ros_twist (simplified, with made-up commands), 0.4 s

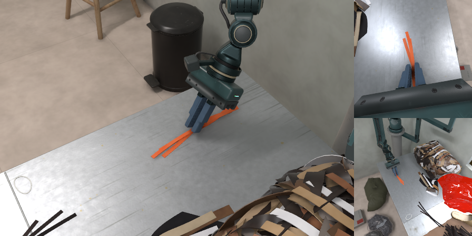R 323 279 20, 17 52 -84, 95 -30 0, 10. Camera 38 809 686, 36 -58 -73, -85 -53 0

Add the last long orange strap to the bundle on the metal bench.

twist: {linear: {x: 0.000, y: 0.000, z: 0.000}, angular: {x: 0.00, y: 0.00, z: 0.00}}
gripper: {position: 0.020}
